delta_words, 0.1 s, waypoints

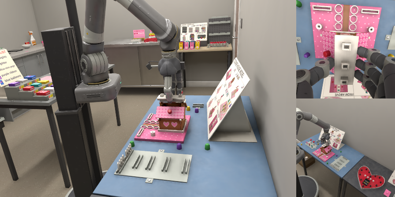R 72 376 1042, 0 100 3, 27 -3 96, 44, tips 0 -35 175, 30 32 178, 0 32 178, -30 31 178. Base. Camera 546, -3 34 94, 100 9 0

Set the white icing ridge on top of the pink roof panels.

R down 8 tipaway 0 close 14t500510498i500496499m500495499r500494499 B500500500
